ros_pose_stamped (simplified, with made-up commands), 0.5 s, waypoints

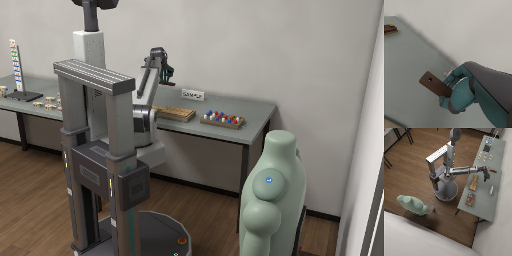R 590 384 937, 0 0 -100, 94 33 0, 27, tips 15 25 122, 24 67 123, 6 67 122, -8 28 65, -17 30 56. Base. Camera -1060 -1385 1673, 67 62 -40, 69 -73 2
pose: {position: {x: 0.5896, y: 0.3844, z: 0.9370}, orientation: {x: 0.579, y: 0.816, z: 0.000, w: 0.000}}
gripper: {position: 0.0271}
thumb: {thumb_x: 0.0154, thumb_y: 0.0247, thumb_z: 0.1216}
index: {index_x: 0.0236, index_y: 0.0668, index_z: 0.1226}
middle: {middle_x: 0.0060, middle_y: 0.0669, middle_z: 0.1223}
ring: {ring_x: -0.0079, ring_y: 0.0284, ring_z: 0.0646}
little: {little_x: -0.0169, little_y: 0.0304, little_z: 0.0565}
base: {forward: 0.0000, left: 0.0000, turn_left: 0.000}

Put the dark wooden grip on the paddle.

pose: {position: {x: 0.5870, y: 0.3836, z: 0.9390}, orientation: {x: 0.579, y: 0.816, z: 0.001, w: 0.001}}
gripper: {position: 0.0124}
thumb: {thumb_x: 0.0165, thumb_y: 0.0409, thumb_z: 0.1172}
index: {index_x: 0.0224, index_y: 0.0576, index_z: 0.1206}
middle: {middle_x: 0.0062, middle_y: 0.0586, middle_z: 0.1194}
ring: {ring_x: -0.0081, ring_y: 0.0286, ring_z: 0.0630}
little: {little_x: -0.0163, little_y: 0.0304, little_z: 0.0572}
base: {forward: -0.0952, left: -0.0273, turn_left: 0.000}
